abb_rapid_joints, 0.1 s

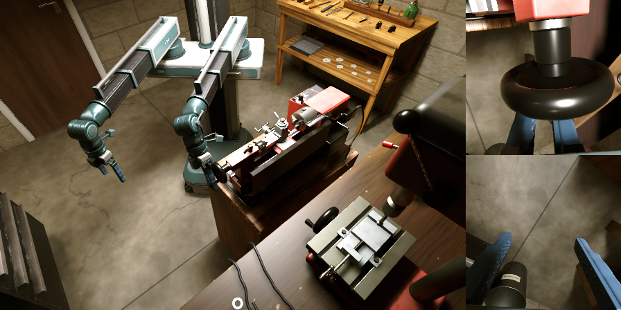R joints 5 138 158 0 -90 13, 744 -233 158, 0 0 -100, 31 95 0, 80. L joints -7 127 127 -22 -73 -36, 779 170 185, 34 32 -88, 63 62 47, 14. Torso joints 646. Camera 1275 336 942, -64 -12 -76, -12 99 -5
T_ROB_R: MoveAbsJ [5.2,138.2,158.1,0.1,-89.9,12.9], vmax, fine, tool0;
T_ROB_R: g_MoveTo 80.0;
T_ROB_L: MoveAbsJ [-6.7,126.6,126.5,-22.0,-72.6,-35.5], vmax, fine, tool0;
T_ROB_L: g_MoveTo 13.8;
Set_torso [646.5];

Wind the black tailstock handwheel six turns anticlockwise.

T_ROB_L: MoveAbsJ [-6.5,128.0,128.0,-27.4,-69.1,-34.1], vmax, fine, tool0;
T_ROB_L: g_MoveTo 9.7;
